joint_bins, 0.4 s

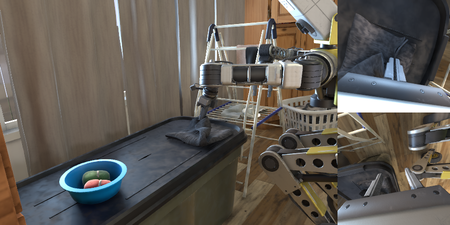R joints 85 45 -74 130 -84 90 -4, 319 -96 606, 0 21 -98, -100 0 0, 61. L joints 93 32 -103 97 71 -72 75, 525 124 515, 34 3 -94, 9 -100 1, 4. Torso joints 8. Camera -188 1173 917, 64 -72 -28, -76 -64 -7

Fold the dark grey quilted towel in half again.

130 129 125 128 128 126 128 142 128 118 120 127 121 135 135 0 130
